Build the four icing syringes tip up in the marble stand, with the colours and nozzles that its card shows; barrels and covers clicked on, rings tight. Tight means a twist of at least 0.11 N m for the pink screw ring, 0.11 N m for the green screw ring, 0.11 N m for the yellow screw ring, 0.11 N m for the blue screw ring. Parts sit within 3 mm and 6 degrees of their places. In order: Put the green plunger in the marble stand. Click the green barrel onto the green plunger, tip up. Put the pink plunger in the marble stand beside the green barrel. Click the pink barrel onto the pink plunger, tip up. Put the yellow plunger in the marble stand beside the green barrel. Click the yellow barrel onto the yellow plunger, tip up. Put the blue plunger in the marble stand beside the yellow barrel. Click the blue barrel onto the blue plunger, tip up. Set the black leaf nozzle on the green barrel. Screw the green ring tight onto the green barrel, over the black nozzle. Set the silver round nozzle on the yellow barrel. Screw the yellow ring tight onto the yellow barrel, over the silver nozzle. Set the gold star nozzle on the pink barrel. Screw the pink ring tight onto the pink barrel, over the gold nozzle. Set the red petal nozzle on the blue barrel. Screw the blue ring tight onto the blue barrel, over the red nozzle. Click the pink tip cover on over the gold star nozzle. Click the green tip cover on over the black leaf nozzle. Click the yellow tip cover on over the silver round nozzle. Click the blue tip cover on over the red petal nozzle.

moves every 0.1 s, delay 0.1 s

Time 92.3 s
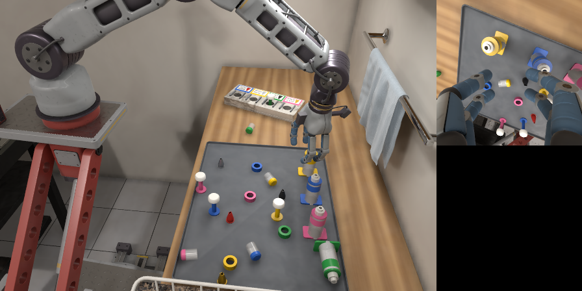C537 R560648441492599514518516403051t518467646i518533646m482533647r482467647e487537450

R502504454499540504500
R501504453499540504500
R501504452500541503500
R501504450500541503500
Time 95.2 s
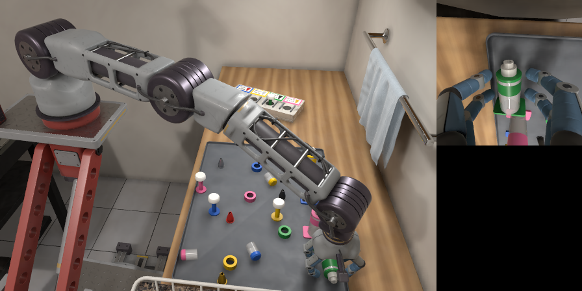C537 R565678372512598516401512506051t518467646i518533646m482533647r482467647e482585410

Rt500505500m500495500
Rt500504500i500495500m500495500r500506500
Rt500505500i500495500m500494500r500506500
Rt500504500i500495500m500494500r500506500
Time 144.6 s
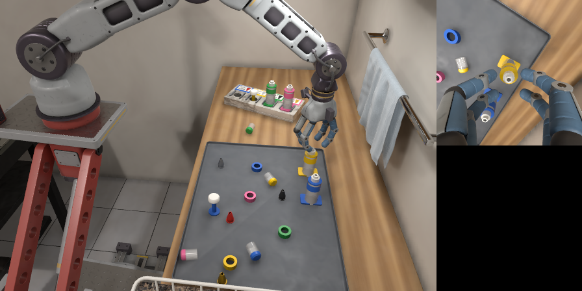C537 R570654459500600499593500538036t519474646i518526646m482525646r482475646e490541463

R499509500
R499517500
R500523500
R500523500
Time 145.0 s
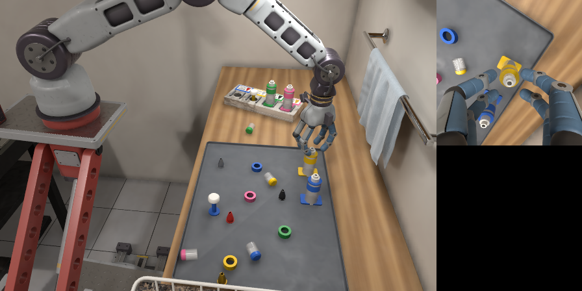C537 R570658459500600499592500538036t519474646i518526646m482525646r482475646e491543463

R500523500
R500518500
R500510500
hold
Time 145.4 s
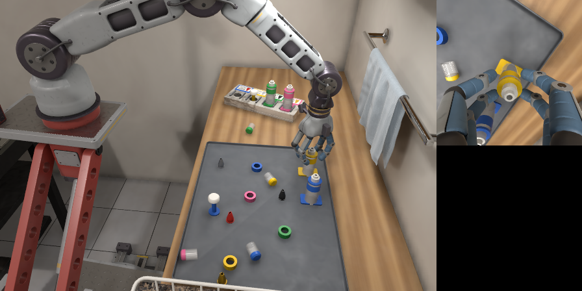C537 R570667459500600499592500538036t519474646i518526646m482525646r482475646e493548463

hold
Rt500501500i500499500m500499500r500501500
Rt500504500i500495500m500496500r500504500
hold
Rt500504500i500495500m500496500r500504500
Rt500504500i500495500m500496500r500504500
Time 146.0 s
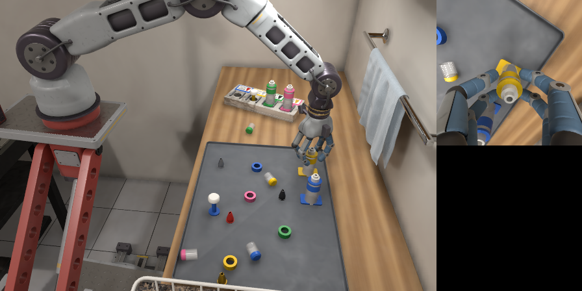C537 R570667459500600499592500538029t519477646i518522646m482522646r482477646e494549463

Rt500504500i500495500m500496500r500504500
Rt500504500i500495500m500496500r500504500
Rt500504500i500495500m500496500r500504500
Rt500499500i500499500m500501500r500501500
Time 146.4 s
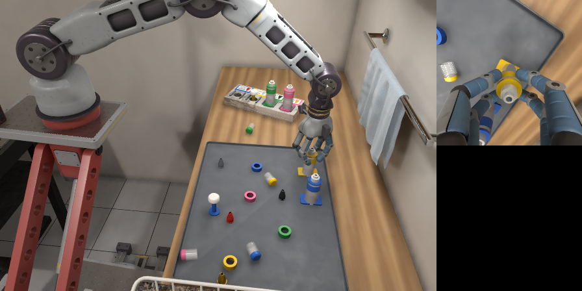C537 R570667459500600499592500538020t519482646i518517647m482518646r482481647e494549463

Rt500507497i500488495m500489496r500512496
Rt500516493i500476488m500477489r500523489
Rt500522490i500469483m500469484r500531484
Rt500517493i500475488m500476489r500525488
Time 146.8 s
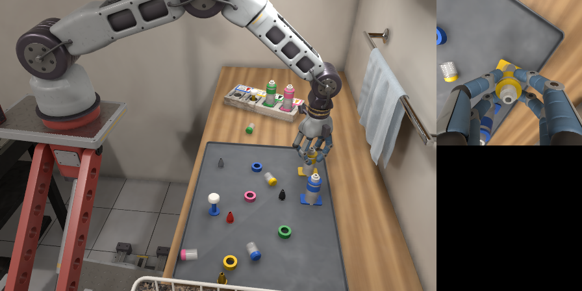C537 R570667459500600499592500538014t519484645i518514645m482515645r482484646e494549463

Rt499513495i500480491m500481492r500520491
R500499501
R499494502
R498488506500499500500
R494480518500496500500
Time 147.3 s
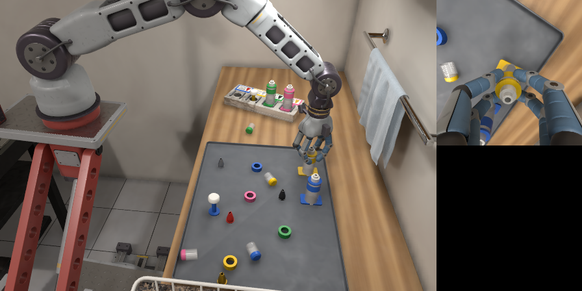C537 R570666459500600499592500538013t519485645i518514645m482514645r482484645e493548463

R490475532500493500500
R486473545500489500500
R483476551500485501500
R482479555500482501500
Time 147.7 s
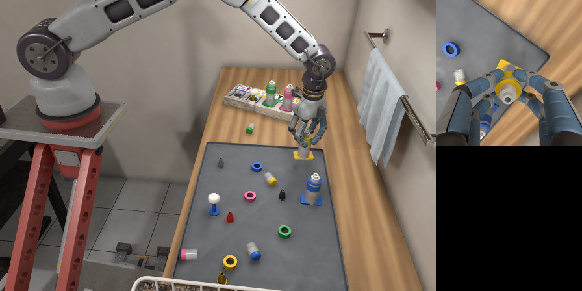C537 R566657471501600499588500547013t519485645i518514645m482514645r482484645e489539470

R482480555501481500500
R482480556501481500500
R481480556500480501500
R482481556500479501500
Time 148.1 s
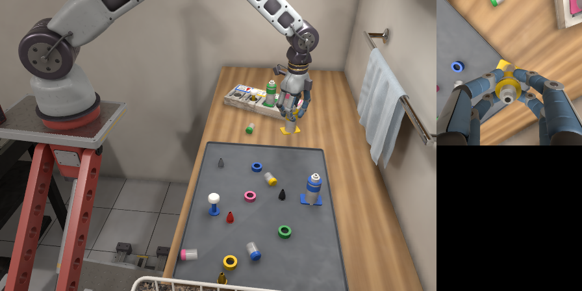C537 R558648494501600500573499569013t519485645i518514645m482514645r482484645e483529482

R482481555500478500500
R482481555500478500500
R482481556500478500500
R482481556501479500500
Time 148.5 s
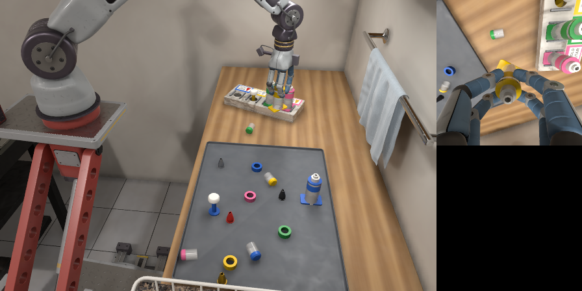C537 R550640517501600499548500588013t519485645i518514645m482514645r482484645e477523494

R482481556501480500500
R481482556500481500500
R481487556500482501500
R482500554500484501500
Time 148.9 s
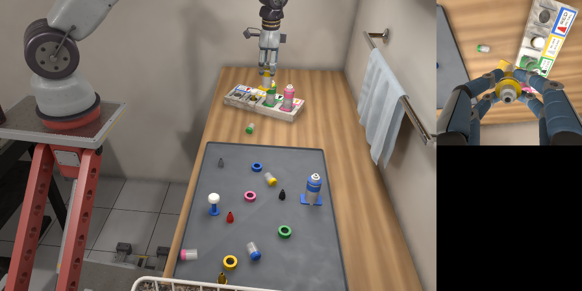C537 R542632540501600500520500598013t519485645i518514645m482514645r482484645e470520505

R484516549500486500500
R488531535501491500500
R493538519501496500500
R498533507t499514494i500479490m500480491r500522490
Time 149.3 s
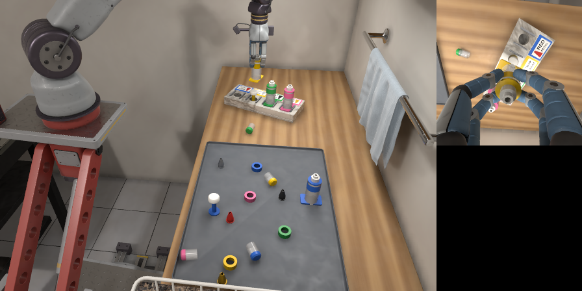C537 R535637560500600499501501600013t519485645i518514645m482514645r482484645e468526516

R499521503t499513494i500480491m500481491r500520491
R500508500t499514494i500479490m500480491r500522490
R500502500t499513495i500480491m500481492r500520491
hold
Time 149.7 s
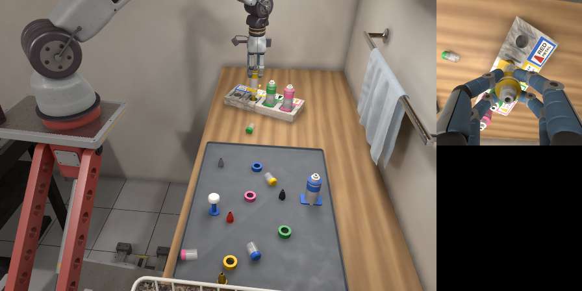C537 R535647562500600500500500600013t519485645i518514645m482514645r482484645e470531519

hold
R500506501499501500500
R500512501498503500500
R500518501
